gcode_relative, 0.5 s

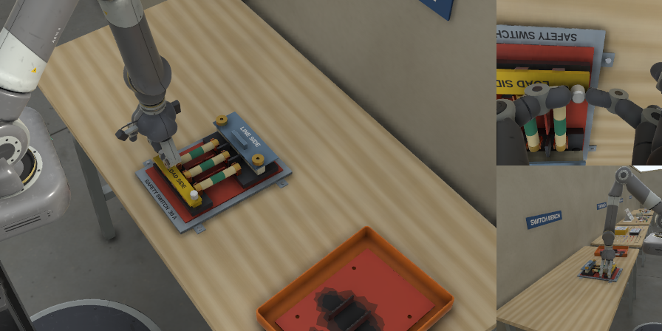R 407 138 927, 1 5 -100, -16 99 5, 16, tips 0 -22 157, 30 95 175, 0 17 160, -30 106 171. Base. Camera 136 -1093 2293, 25 61 -75, 91 -42 -4

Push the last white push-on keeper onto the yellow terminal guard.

G91 G1 X0.9 Y0.5 Z13.7 A-2.9 B0.3 C0.0 S23.8
M100 (thumb) 0.0 3.4 1.7
M100 (index) 0.0 29.3 -17.4
M100 (middle) 0.0 3.2 0.6
M100 (ring) 0.0 19.1 -15.9
